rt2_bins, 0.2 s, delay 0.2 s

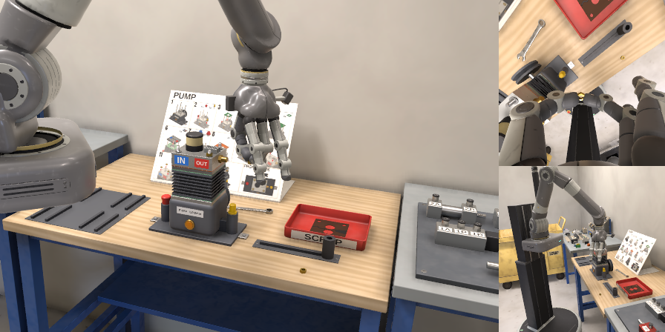R 525 83 995, 1 0 -100, 7 -100 1, 5, tips 0 -17 158, 30 97 176, 0 12 160, -30 95 176. Base. Camera 46 -879 1354, 42 85 -33, 90 -43 4

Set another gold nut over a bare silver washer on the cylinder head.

0 121 159 143 127 127 153 255 128 128 128 128 128 128 128 128 128 128 128 128 128 128 128
